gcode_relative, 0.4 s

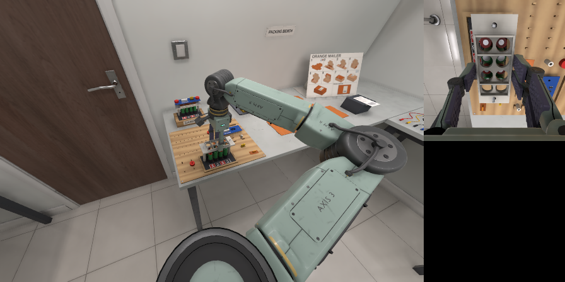R 661 15 101, 0 0 -100, 91 42 0, 55. Base. Head 4 44. Camera 238 6 517, 72 5 -70, 7 -100 0

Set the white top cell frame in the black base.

G91 G1 X0.0 Y-0.8 Z-9.9 A0.0 B0.0 C0.0 S46.9
